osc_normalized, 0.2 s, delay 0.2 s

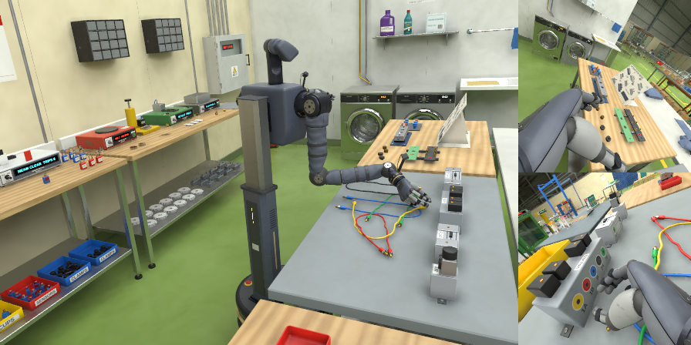R 202 -686 51, 30 -81 -50, -94 -35 0, 26, tips 15 27 124, 24 66 126, 6 72 126, -10 40 66, -21 39 59. L 480 4 386, 38 -81 -45, -91 -42 -2, 96, tips 15 12 123, 21 -106 124, 4 -106 125, -13 -107 122, -28 -104 102. Base. Camera -1370 -1366 778, 64 69 -33, 71 -70 -8

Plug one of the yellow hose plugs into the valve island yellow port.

[-0.003, -0.002, 0.000, 0.000, 0.000, 0.000, 0.49, 0.000, 0.000, 0.000, 0.000, 0.000, 0.000, 0.002, -0.012, -0.001, 0.000, 0.000, 0.000, 0.000, 0.000, 0.000, 0.000, 0.000, 0.000, 0.000, 0.000, 0.000, -1.00, 0.000, 0.000, 0.000, 0.000, 0.000, 0.000, 0.000, 0.000, 0.000, 0.000, 0.000, 0.000, 0.000, 0.000, 0.000, 0.000, 0.000, 0.000]
